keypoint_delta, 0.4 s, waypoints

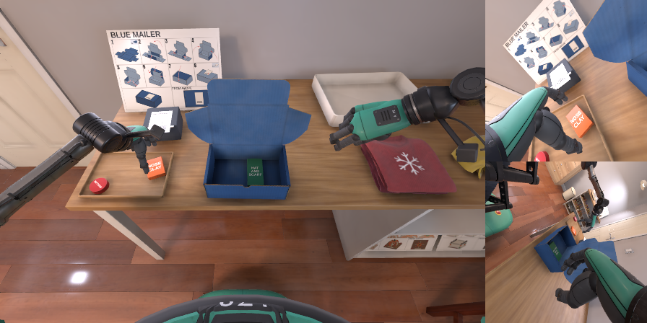R 259 380 354, -6 91 40, -99 0 -14, 36, tips 15 21 124, 24 72 125, 6 72 125, -10 40 66, -21 39 60. L -278 482 398, -1 100 0, 13 0 -99, 87, tips 14 4 124, 24 -98 126, 6 -98 125, -10 -40 66, -22 -39 60. Base. Head 0 49. Camera 584, 0 79 61, 100 0 0

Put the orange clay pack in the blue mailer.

R500500500505500501496500500t501500499i500500500m500500500r500500500l501500499 L490504504523501505475501493t500500500i500500500m500500500r500500500l500500500 B500500500 E500499
